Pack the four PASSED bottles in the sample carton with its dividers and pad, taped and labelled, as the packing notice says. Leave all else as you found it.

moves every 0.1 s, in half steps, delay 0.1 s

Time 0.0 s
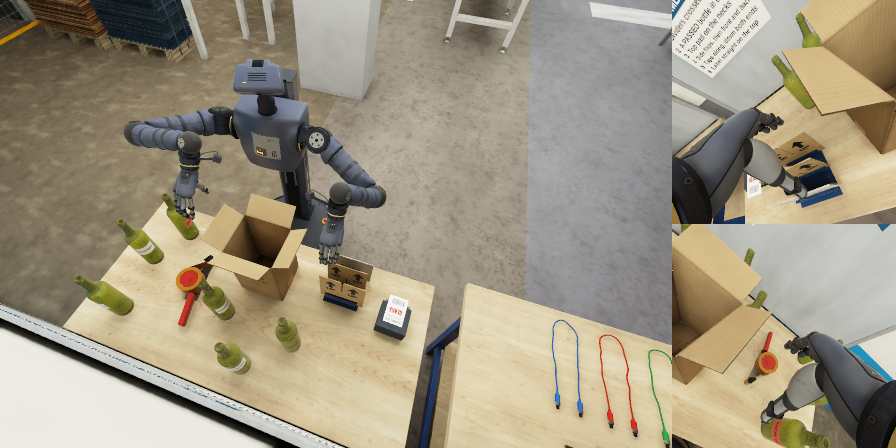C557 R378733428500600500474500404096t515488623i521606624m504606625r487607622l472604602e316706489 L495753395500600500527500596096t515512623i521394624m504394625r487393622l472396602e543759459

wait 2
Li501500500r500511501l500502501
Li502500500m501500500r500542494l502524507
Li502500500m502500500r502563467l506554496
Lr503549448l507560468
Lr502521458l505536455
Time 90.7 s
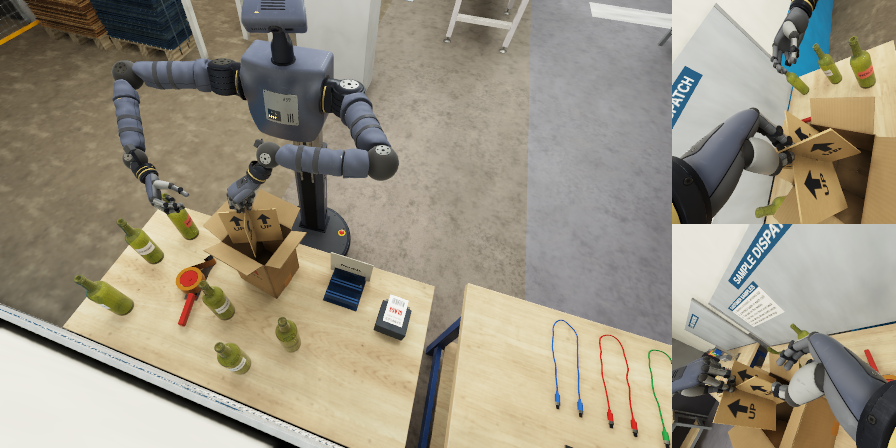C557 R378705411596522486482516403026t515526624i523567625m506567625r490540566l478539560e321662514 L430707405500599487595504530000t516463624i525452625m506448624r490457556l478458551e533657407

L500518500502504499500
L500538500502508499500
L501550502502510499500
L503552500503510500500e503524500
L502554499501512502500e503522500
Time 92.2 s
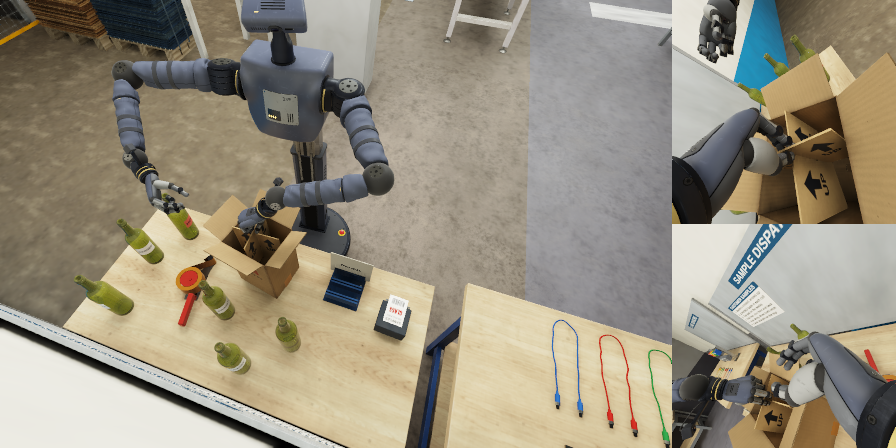C557 R378705411596522486482516403026t515526624i523567625m506567625r490540566l478539560e321662514 L430742405496599489599503490000t516463624i525452625m506448624r490457556l478458551e532674407

L500550500500522497500e483516498
L500550500502518496500
L500550500502512496500i494513494m499508496
L500546500503508495500
L500544500505506493500
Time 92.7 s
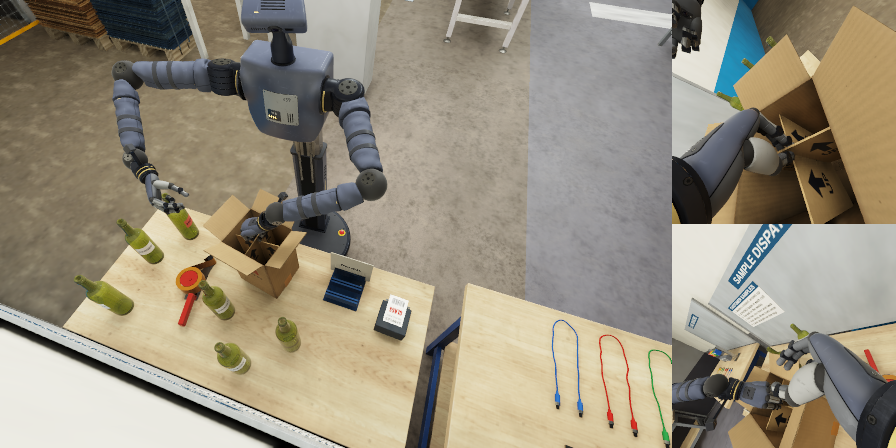C557 R378705411596522486482516403026t515526624i523567625m506567625r490540566l478539560e321662514 L430756405497600492597501474000t516462624i524451625m505448624r490457556l478458551e528680407

L499542498504504492500
L499542498504504492500t506476490m500508495
L498542501504504492500
L500540500503502495500e478516502
L500536500502502496500e485516504
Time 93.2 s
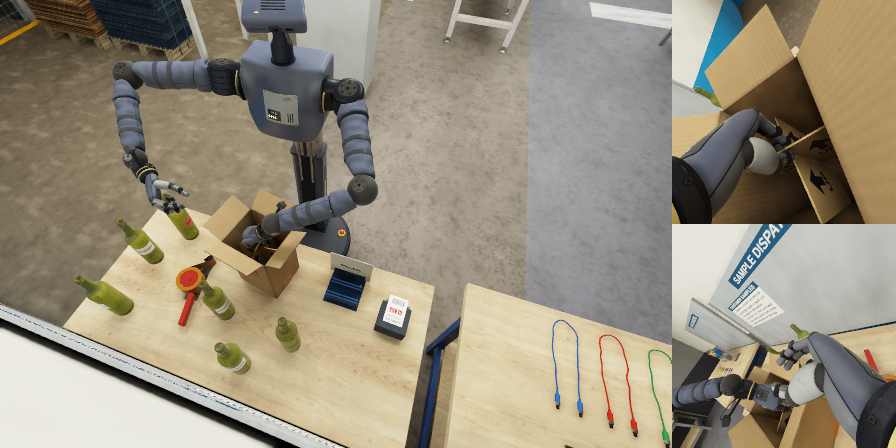C557 R378705411596522486482516403026t515526624i523567625m506567625r490540566l478539560e321662514 L430768405504600496595495470000t516462624i523450625m505449623r490457556l478458551e522687408

L502528499e491516505
L501526502m500507497e492514503
L500522500
L500514500
hold
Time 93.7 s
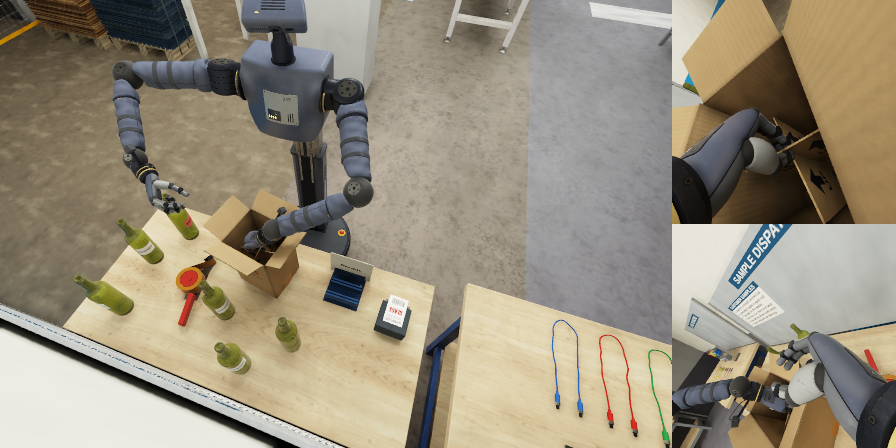C557 R378705411596522486482516403026t515526624i523567625m506567625r490540566l478539560e321662514 L430775405505600496595494469000t516462624i523450625m506449623r490457556l478458551e519691409

hold
hold
L500494500500502500500t505476490m500506497
L500490500500506500500
L500490500500512500500
L502494499500516500500t504476490m499505498
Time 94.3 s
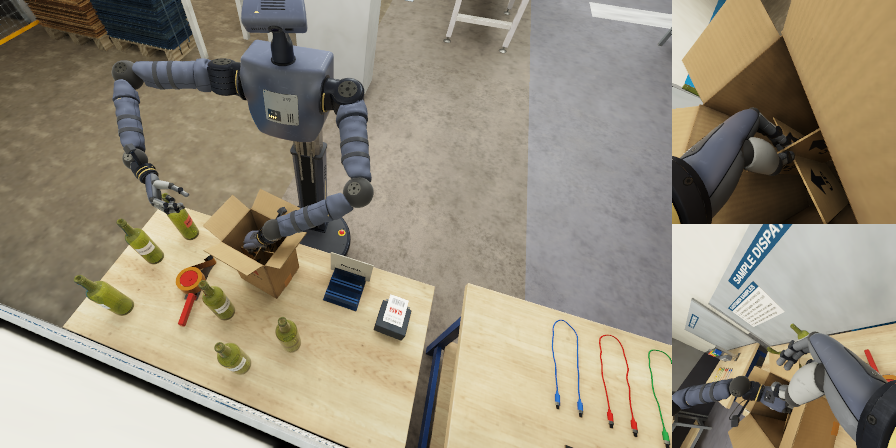C557 R378705411596522486482516403026t515526624i523567625m506567625r490540566l478539560e321662514 L430774405505600496594494467000t516462624i523450626m507449623r490457556l478458551e519691409

L500496500502520499500
L501500502502522499500
L500502500500520500500
L500504500500518500500
L498504501500514500500
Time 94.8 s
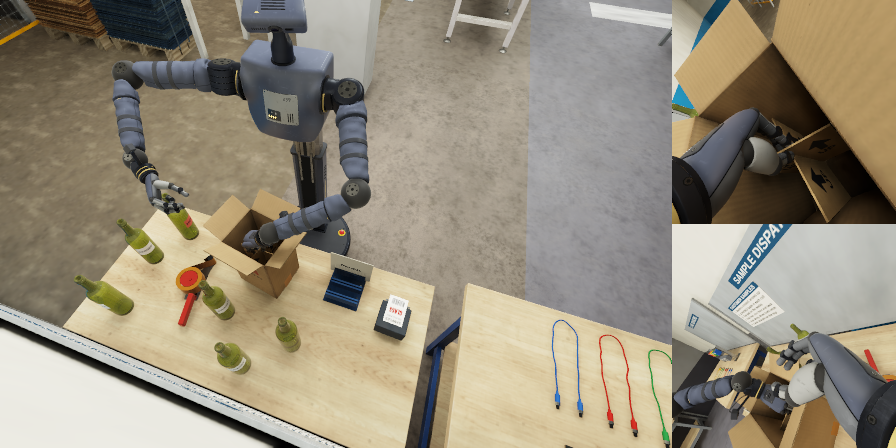C557 R378705411596522486482516403026t515526624i523567625m506567625r490540566l478539560e321662514 L430774405504600496587494451000t516462624i523450626m506449624r490457556l478458551e517693410

L501508502500510500500
hold
hold
hold
L500494500500502500500
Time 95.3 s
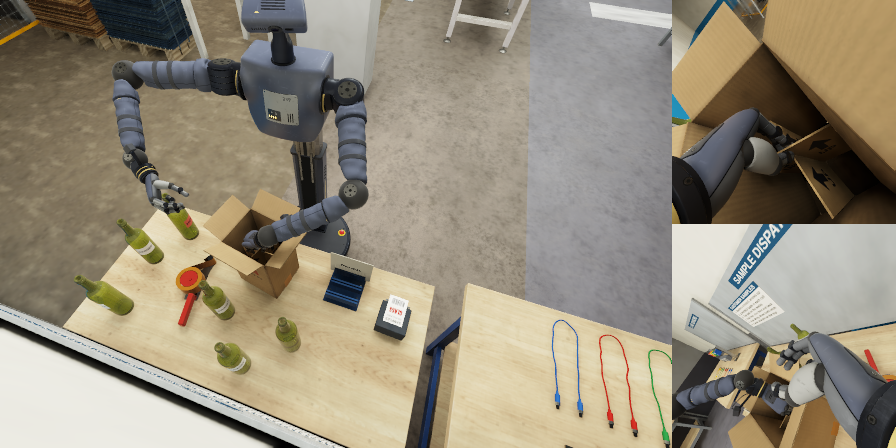C557 R378705411596522486482516403026t515526624i523567625m506567625r490540566l478539560e321662514 L430775405504600496583495444000t516462624i523450626m506448624r490457556l478458551e516695410

L500490500500504500500
L500490500500506500500
L500494500500510500500
L500496500500512500500
L500500500500512500500
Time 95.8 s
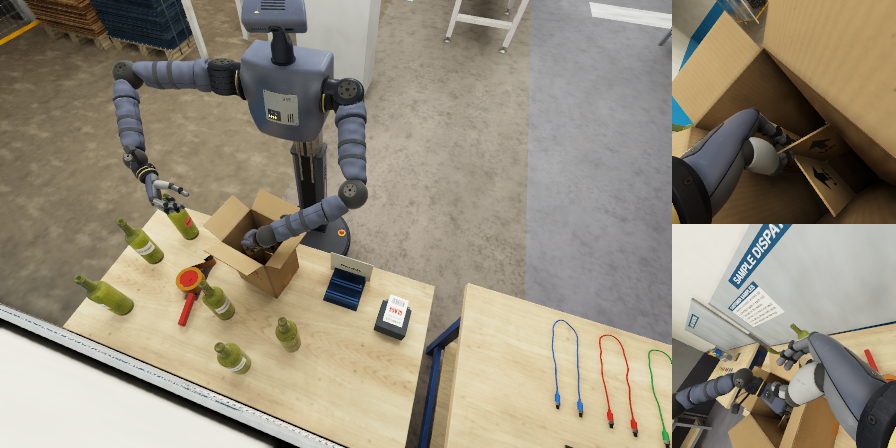C557 R378705411596522486482516403026t515526624i523567625m506567625r490540566l478539560e321662514 L430774405503600495579495439000t516462624i523450626m506448624r490457556l478458551e516695410

L500502500499512498500
L500504500499512498500
L500506500500508500500e489498499
L501508502500506500500
hold
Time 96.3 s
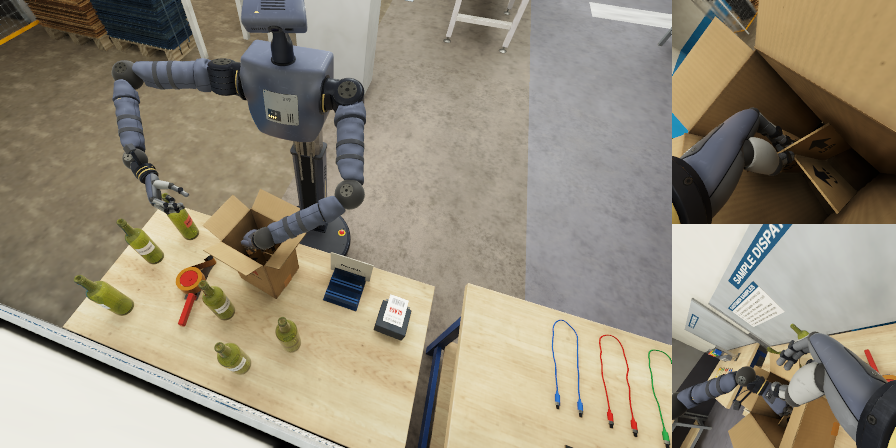C557 R378705411596522486482516403026t515526624i523567625m506567625r490540566l478539560e321662514 L430775405503600495573494432000t516462624i523450626m506449624r490457556l478458551e513695410

hold
hold
L500502500500496500500
L500504500500494500500
L500504500500488500500
L500504500500480500500
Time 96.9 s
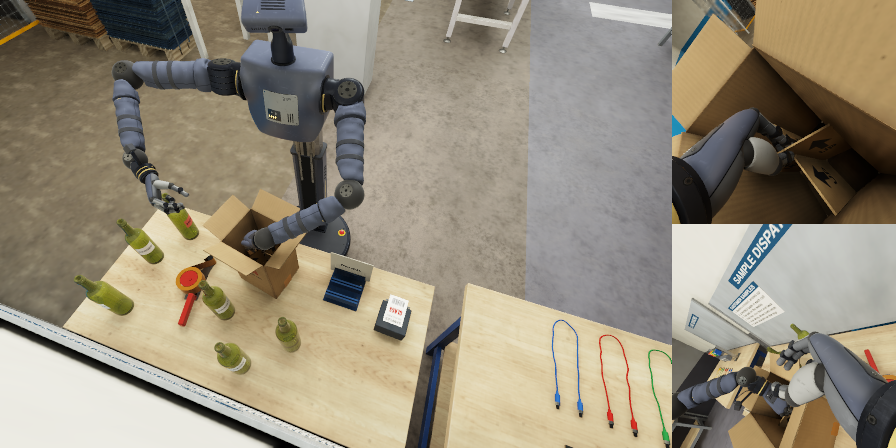C557 R378705411596522486482516403026t515526624i523567625m506567625r490540566l478539560e321662514 L430775405503600495574494433000t516462624i523450625m506449624r490457556l478458551e513695410

L500504500500476500500
L500504500500478500500
L500504500500482500500
L498504501500486500500t503477490m500506497
hold
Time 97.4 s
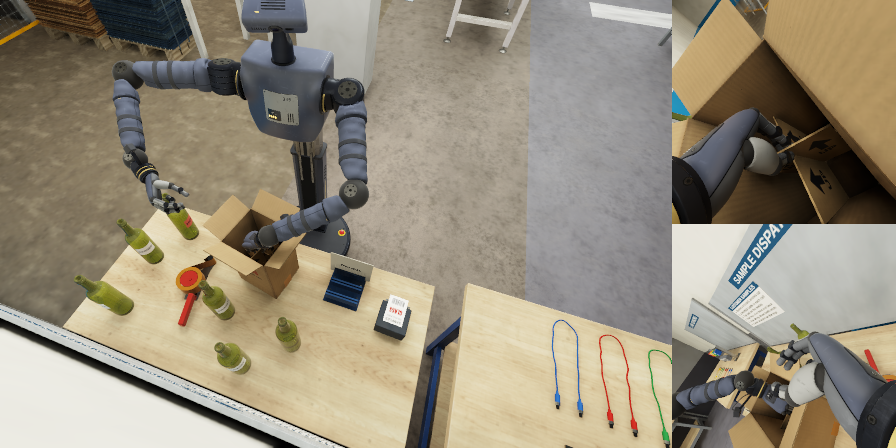C557 R378705411596522486482516403026t515526624i523567625m506567625r490540566l478539560e321662514 L430776405504600495585494448000t515462624i523451625m506449624r490457556l478458551e516695410

hold
Lt504476490i496513494m499504498
hold
hold
Li503511495m499505497
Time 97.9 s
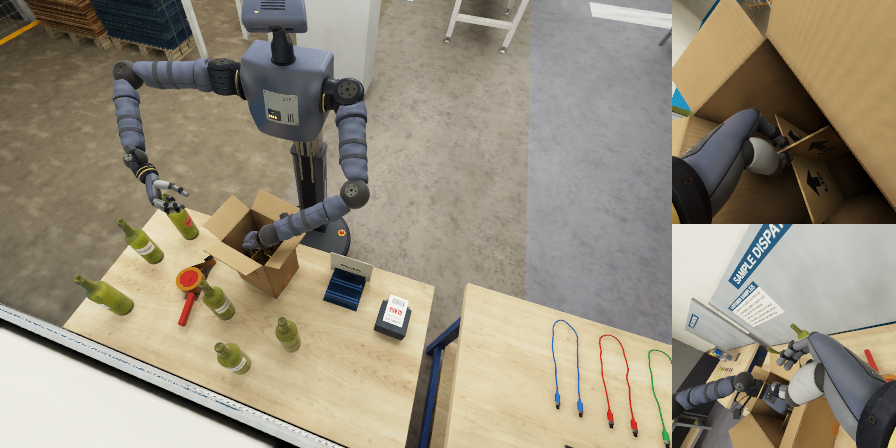C557 R378705411596522486482516403026t515526624i523567625m506567625r490540566l478539560e321662514 L430776405504600496587494451000t513462624i518450625m507449624r490457556l478458551e517695410

Lt505482493i503509496m500504498
Lt501494498i500503499m500502499
Lt499501500i496500500m500500499
L501500502t499502500i495499500m500498500
Lt500503500i497498500m500497500
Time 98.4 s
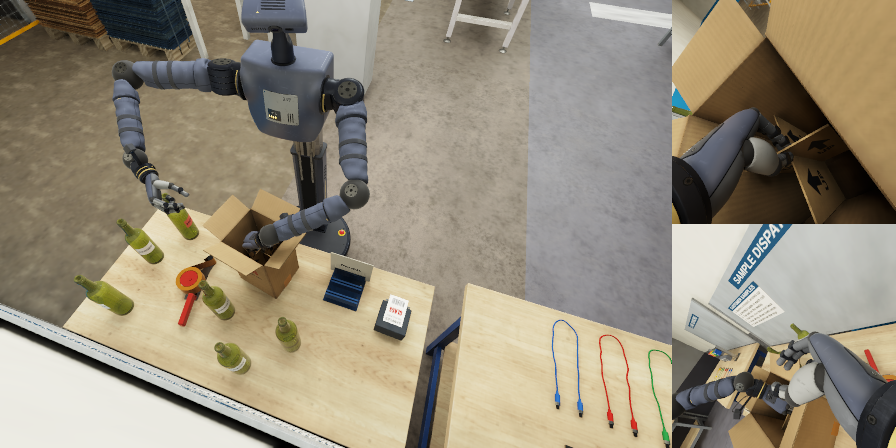C557 R378705411596522486482516403026t515526624i523567625m506567625r490540566l478539560e321662514 L430776405504600496587494451000t513463624i519449626m507448624r490457556l478458551e517695410

Lt500504500i498496500m500495501
Lt501510500i500487501m500489502r500502504l501502503
Lt501506500i502487501m500489502r500501503l500501503
Lt502503500i504490500r500502506l500502505
Li504495499r500501504l500501503
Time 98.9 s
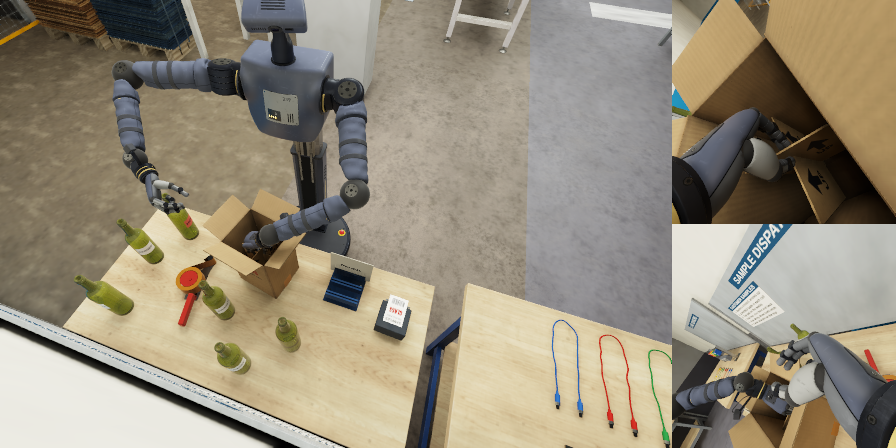C557 R378705411596522486482516403026t515526624i523567625m506567625r490540566l478539560e321662514 L430776405504600496587494451019t514472624i517439626m506438625r490459558l478459553e517695410

Ll500500503
Li503500500m500498501r500500502l501500502
Lr500500502
Lm500497501r500500502l501500501
L500498500r500500502l500500501
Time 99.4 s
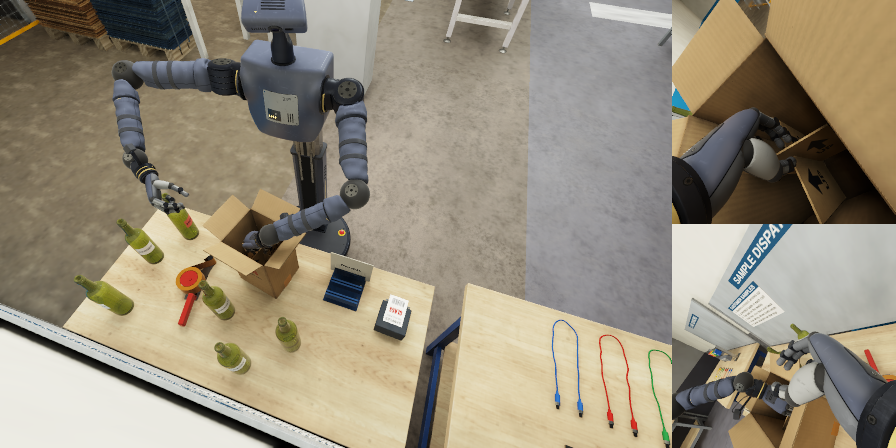C557 R378705411596522486482516403026t515526624i523567625m506567625r490540566l478539560e321662514 L430776405504600496587494451022t515472624i523435626m506436625r490460564l478460558e517695410

L500480500r500500502l500500501
L502462499
L505456496499500496500m500501500e504466489
L508464494498500494500e499464488
L511482491498502491500e497476492
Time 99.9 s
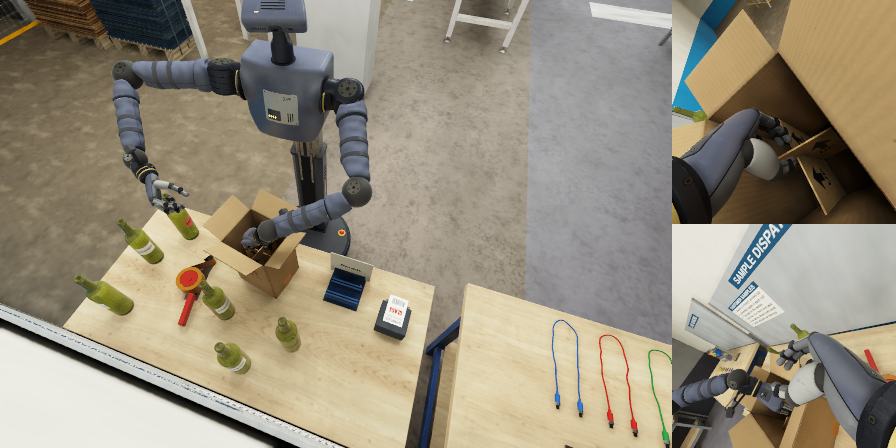C557 R378705411596522486482516403026t515526624i523567625m506567625r490540566l478539560e321662514 L430768404506600495587492451023t515472624i523435626m506434626r490460566l478460559e518690409

L514502489497502490500
L508516491497500492500
L503522498
L501526502
L503528500
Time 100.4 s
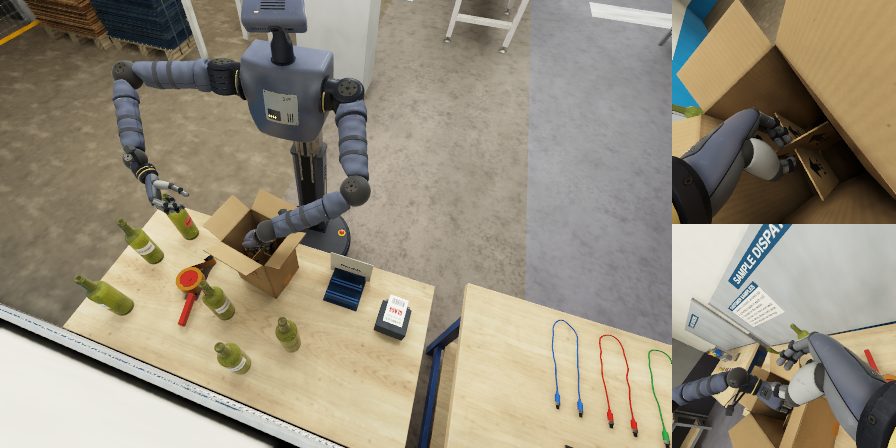C557 R378705411596522486482516403026t515526624i523567625m506567625r490540566l478539560e321662514 L433770403511599493586487451022t515472624i523435626m506436625r490460566l478460559e517688408

L503530500
R500500500 L500528500m500497501
L500518500m500496501
Lm500496502
Lm500496502
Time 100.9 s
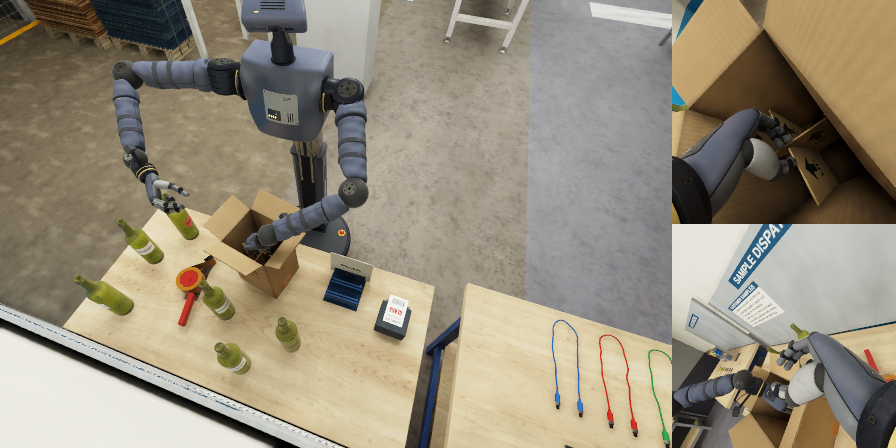C557 R378705411596522486482516403026t515526624i523567625m506567625r490540566l478539560e321662514 L433776403511599493586487451022t515472624i523435626m506436624r490460566l478460559e516692409

hold
Lm501497501
hold
Rt500496500i500504500m500504500 L500498500
Rt500487500i500513500m500513500 L500480500
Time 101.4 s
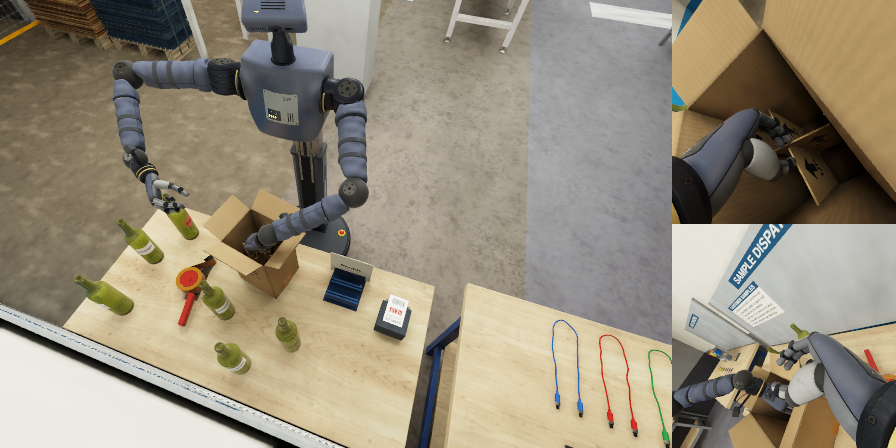C557 R378705411596522486482516403026t515526624i523567625m506568625r490540566l478539560e321662514 L433776403511599493586487451023t515472624i523435626m507434625r490460566l478460559e516692409

L499456498
L500438497m499502500e511460489
L502428499m499502499e513452487
L500420500501496502500
L500412500504492505500
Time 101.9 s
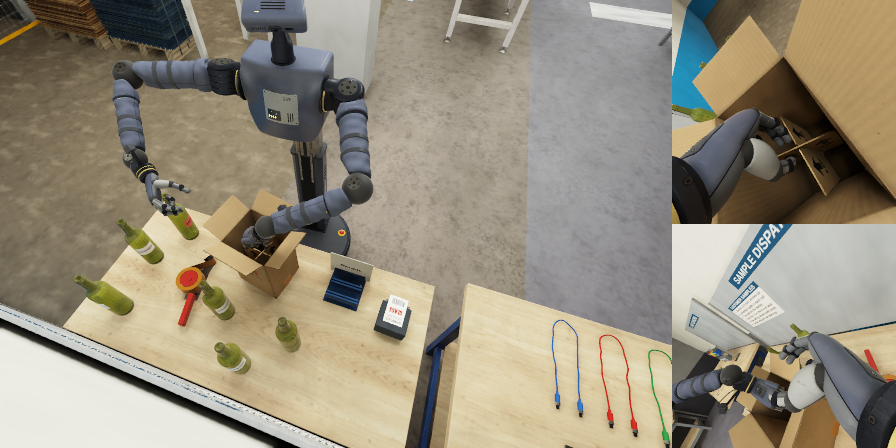C557 R378705411596522486482516403052t515514624i523580625m506580625r490540566l478539560e321662514 L433762402511599493586487451023t515472624i523435626m506434625r490460566l478460559e518684407

L500402500504488505500
L501396502504486505500e533444497
L501398502505486506500e526444497
L500406500505486506500
L502426499501488504500
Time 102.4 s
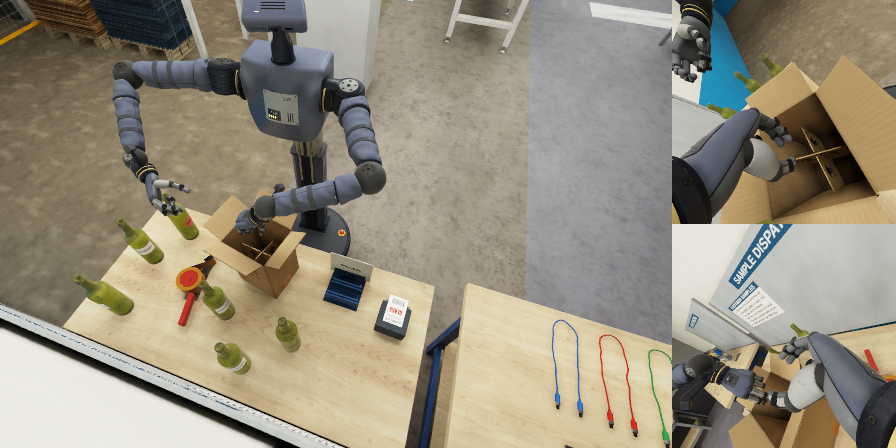C557 R378705411596522486482516403052t515513624i523580625m506580625r490540566l478539560e321662514 L433735403506600497592493461023t515472624i523435626m506434625r490460566l478460559e526671406

L500450500501492502500
L500474500501496502500
hold
hold
hold
hold
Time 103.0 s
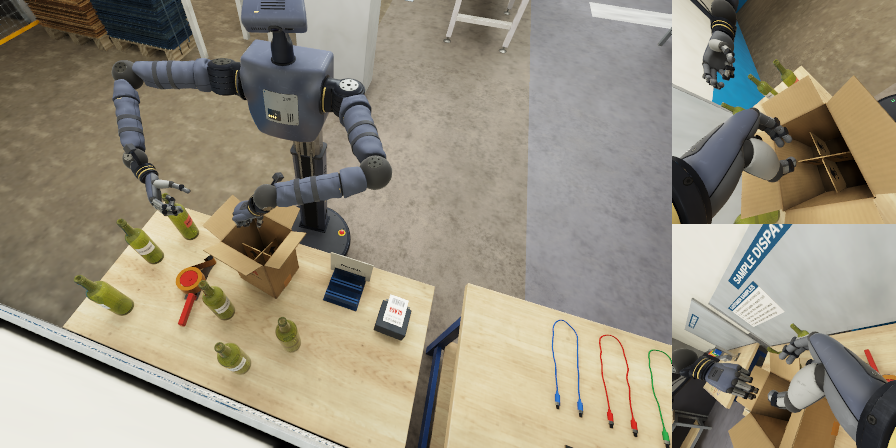C557 R378705411596522486482516403052t515513624i523580625m506580625r490540566l478539560e321662514 L433726403504600498594495466023t515472624i523435626m506434625r490460566l478460559e529666406

R498500497498500501500
R494498492495502504500
R490498490492504506500
R484498487491506507500
R480496480487508510500
R473496475486512514500
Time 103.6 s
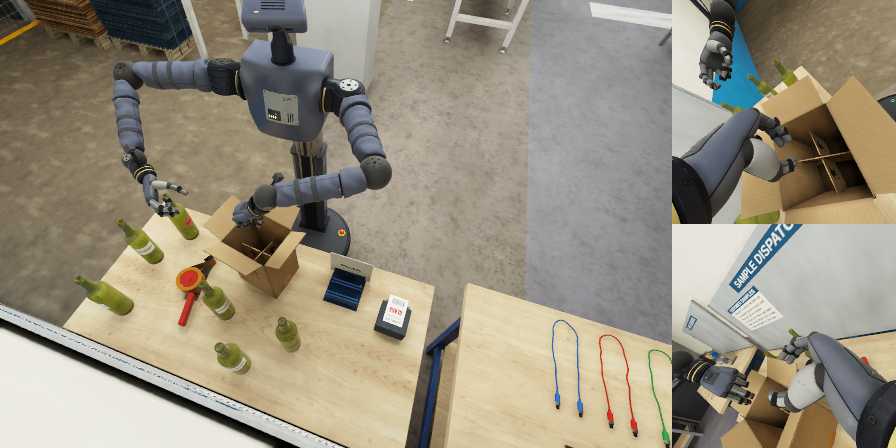C557 R376705409595525482479510403052t515513624i523580625m506580625r490540566l478539560e321663514 L433726403504600498594495466023t515472624i523435626m506434625r490460566l478460559e529666406

R468496472484514518500
R464496470482514519500
R458498469482516522500e499504498
R451498467484518525500e500500497
R446498466485520530500e500502497
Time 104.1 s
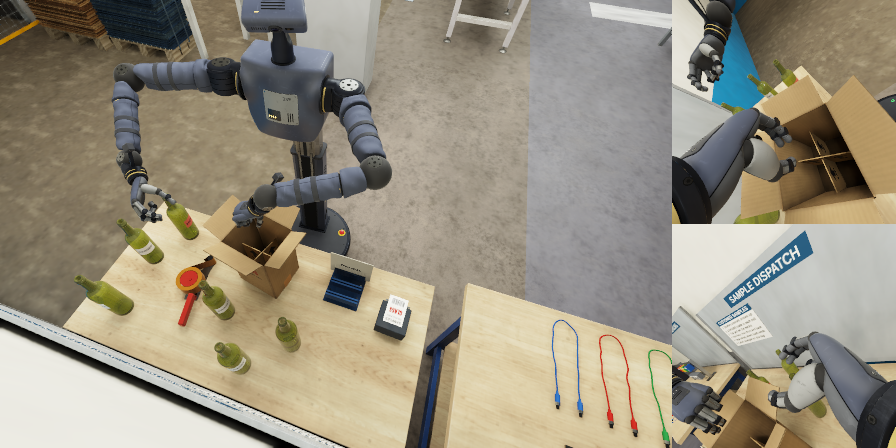C557 R366704400587536466467490406052t515513624i523580625m506580625r490540566l478539560e321665513 L433726403504600498594495466023t515472624i523435626m506434625r490460566l478460559e529666406

R440502469485520532500e500506500
R435504470489520534500e502506499
R429506472491522537500e501508502
R425508475494522538500e501510502
R422514482498522540500e498510501
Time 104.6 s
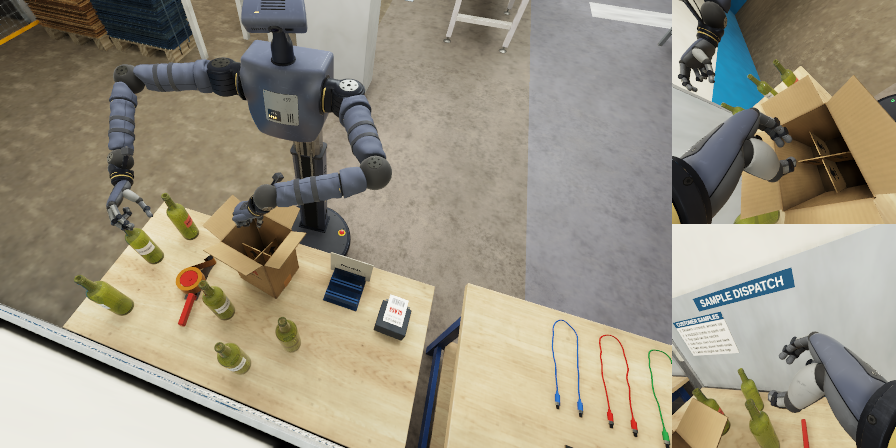C557 R348706391564555446457468416052t515513624i523580625m506580625r490540566l478539560e321666513 L433726403504600498594495466023t515472624i523435626m506434625r490460566l478460559e529666406

R420516486502520542500
R419520495508518542500
R419522500513516543500e500510500
R421524506517512540500e500510497
R427528514521510540500e501514502
